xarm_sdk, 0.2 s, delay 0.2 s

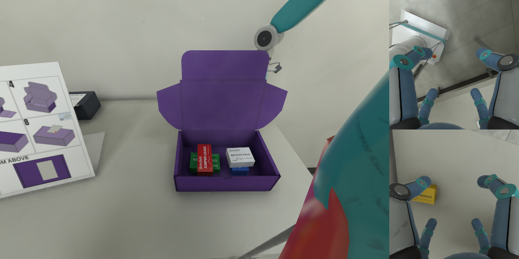R 371 -588 75, 7 -2 -100, -31 95 -4, 88, tips 0 -51 123, 51 0 123, 0 51 123, -51 0 123. L 253 272 120, 0 0 -100, 37 93 0, 84, tips 0 49 123, 48 0 123, 0 -49 123, -49 0 123. Base. Head -44 42. Camera 136 -58 380, 53 -52 -67, -69 -72 0
right.set_servo_cartesian([371.0, -588.0, 75.2, -177.9, 3.4, -161.5])
right.set_gripper_position(596)
right.move_thumb(0.0, -50.7, 123.1)
right.move_index(51.0, 0.0, 123.3)
right.move_middle(0.0, 51.1, 123.3)
right.move_ring(-51.1, 0.0, 123.5)
left.set_servo_cartesian([253.5, 272.3, 119.6, 179.8, 0.1, 158.0])
left.set_gripper_position(566)
left.move_thumb(0.0, 48.6, 122.8)
left.move_index(48.2, 0.0, 123.1)
left.move_middle(0.0, -48.7, 122.8)
left.move_ring(-48.5, 0.0, 123.0)
base.move(0.0, 0.0, 0.0)
head.move(-44.0, 41.9)

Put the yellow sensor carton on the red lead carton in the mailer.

right.set_servo_cartesian([446.3, -607.6, 80.0, -175.7, 3.7, -171.8])
right.set_gripper_position(590)
right.move_thumb(0.0, -50.2, 123.1)
right.move_middle(0.0, 50.7, 123.3)
right.move_ring(-50.8, 0.0, 123.5)
left.set_servo_cartesian([253.8, 272.4, 119.6, 179.8, 0.1, 158.0])
left.set_gripper_position(565)
left.move_thumb(0.0, 49.3, 122.7)
left.move_index(48.5, 0.0, 123.1)
left.move_middle(0.0, -49.1, 122.8)
left.move_ring(-48.7, 0.0, 123.0)
